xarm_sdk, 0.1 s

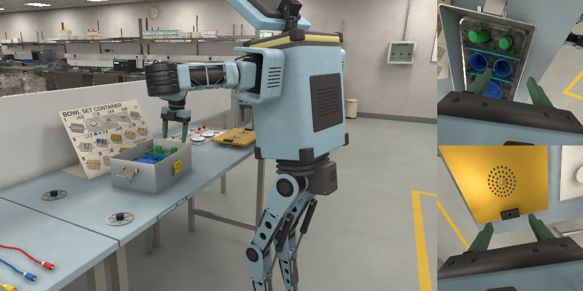R 507 -366 103, -1 0 -100, 97 26 -1, 76. L 305 367 169, 9 6 -99, -93 -36 -10, 75. Base. Camera -704 1157 510, 67 -69 -28, -72 -69 1
right.set_servo_cartesian([507.2, -366.1, 103.0, -179.6, -0.2, 105.1])
right.set_gripper_position(583)
left.set_servo_cartesian([305.4, 367.3, 168.9, -174.0, 1.2, -68.6])
left.set_gripper_position(583)
base.move(0.0, 0.0, 0.0)

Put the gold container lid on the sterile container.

right.set_servo_cartesian([507.7, -367.2, 99.2, -180.0, 0.3, 105.5])
left.set_servo_cartesian([320.3, 314.5, 169.4, -174.7, 0.8, -69.0])
base.move(0.0, 0.2, 0.0)
